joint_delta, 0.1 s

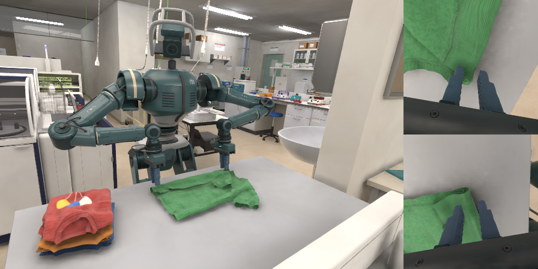R joints 40 56 -76 142 -137 90 170, 266 -176 842, 14 2 -99, -99 -1 -14, 23. L joints 72 56 -110 141 -133 78 3, 270 187 839, 15 1 -99, -99 0 -15, 22. Torso joints 413. Base. Camera 1055 -506 1292, -79 55 -27, 55 83 6

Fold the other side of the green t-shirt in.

R511497513502535514498503 L513502510501537504488503 B500500500
